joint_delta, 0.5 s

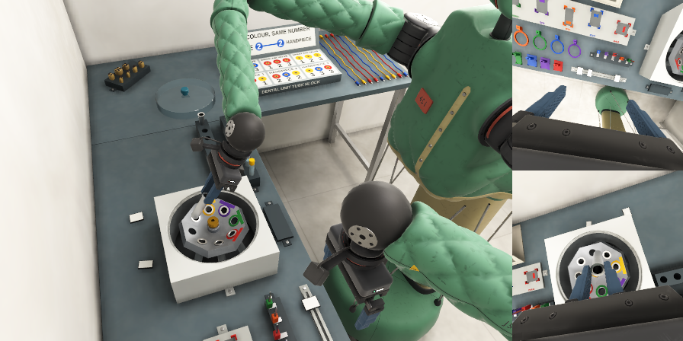R joints 107 29 -110 114 -111 71 -88, 767 -6 214, 48 -1 -88, -3 -100 -1, 24. L joints 109 71 -94 123 103 -99 52, 609 378 349, 0 0 -100, 0 -100 0, 110. Torso joints 683. Base. Camera 853 607 947, -22 -65 -73, -95 31 2

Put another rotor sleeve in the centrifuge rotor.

R481480489486463483503476 L501500500501501500501500 B500500500
